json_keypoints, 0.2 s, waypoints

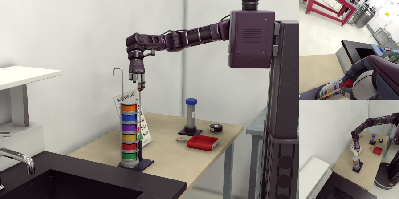R 481 79 332, 0 0 -100, -26 97 0, 7, tips 13 30 104, 20 48 104, 5 51 105, -8 34 50, -16 30 51. Base. Camera 229 1638 678, 13 -96 -24, -99 -14 0
{"arm": {"points": [480.7, 78.2, 451.7, 484.5, 65.5, 331.7, 477.5, 91.9, 331.8], "thumb": [13.2, 30.0, 103.6], "index": [20.3, 48.5, 104.3], "middle": [5.0, 51.1, 104.8], "ring": [-8.2, 34.1, 50.3], "little": [-15.6, 29.5, 51.4]}, "base": [0.0, 0.0, 0.000]}

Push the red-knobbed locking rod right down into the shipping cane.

{"arm": {"points": [479.9, 78.0, 476.5, 482.6, 68.8, 356.4, 477.5, 88.1, 356.5], "thumb": [15.0, 48.5, 95.7], "index": [17.9, 40.8, 101.3], "middle": [4.8, 40.5, 100.0], "ring": [-8.4, 34.2, 49.7], "little": [-14.8, 29.9, 51.3]}, "base": [0.0, 0.2, 0.000]}
